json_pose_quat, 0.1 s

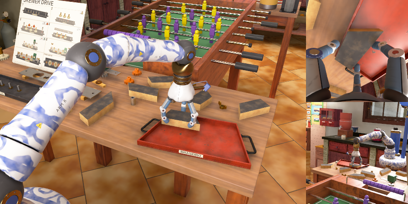R 634 -215 35, 1 1 -100, -100 -4 -1, 85, tips 0 -56 147, 42 24 147, -41 24 147. Base. Camera -172 -417 627, 79 30 -54, 34 -94 -1
{"arm": {"position": [0.634, -0.215, 0.035], "rotation": [0.009, -0.720, 0.694, 0.001], "gripper": 0.085, "thumb": [0.000, -0.056, 0.147], "index": [0.042, 0.024, 0.147], "middle": [-0.041, 0.024, 0.147]}, "base": [0.000, 0.000, 0.000]}

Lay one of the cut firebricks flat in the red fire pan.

{"arm": {"position": [0.634, -0.215, 0.038], "gripper": 0.101, "thumb": [0.000, -0.058, 0.147], "index": [0.051, 0.029, 0.147], "middle": [-0.050, 0.029, 0.147]}}
